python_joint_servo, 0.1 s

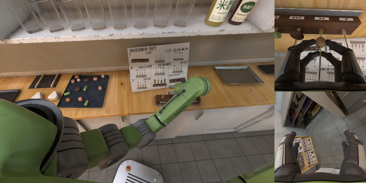R joints 47 -24 68 74 88 125 -8, 215 -616 100, -44 -61 -66, -1 74 -67, 126, tips 18 -74 147, 18 74 147, -18 74 147, -18 -74 147. L joints -39 33 5 89 99 134 86, 596 -57 103, 53 21 -82, -36 93 0, 24, tips 18 20 147, 18 -20 147, -18 -7 143, -18 7 143. Torso joints 669. Base. Head 19 52. Camera 103 23 659, 58 21 -79, 33 -94 0
right.servo_j([0.826, -0.426, 1.191, 1.295, 1.531, 2.178, -0.144])
right.gripper.move(0.126)
right.move_thumb(0.018, -0.074, 0.147)
right.move_index(0.018, 0.074, 0.147)
right.move_middle(-0.018, 0.074, 0.147)
right.move_ring(-0.018, -0.074, 0.147)
left.servo_j([-0.677, 0.575, 0.090, 1.557, 1.734, 2.334, 1.500])
left.gripper.move(0.024)
left.move_thumb(0.018, 0.020, 0.147)
left.move_index(0.018, -0.020, 0.147)
left.move_middle(-0.018, -0.007, 0.143)
left.move_ring(-0.018, 0.007, 0.143)
torso.move(0.669)
base.move(0.000, 0.000, 0.000)
head.move(0.340, 0.912)

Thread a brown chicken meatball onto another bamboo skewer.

left.servo_j([-0.676, 0.559, 0.071, 1.561, 1.775, 2.283, 1.549])
left.gripper.move(0.011)
left.move_thumb(0.018, 0.021, 0.147)
left.move_index(0.018, -0.020, 0.146)
left.move_middle(-0.018, -0.008, 0.143)
left.move_ring(-0.018, 0.008, 0.143)
head.move(0.342, 0.912)
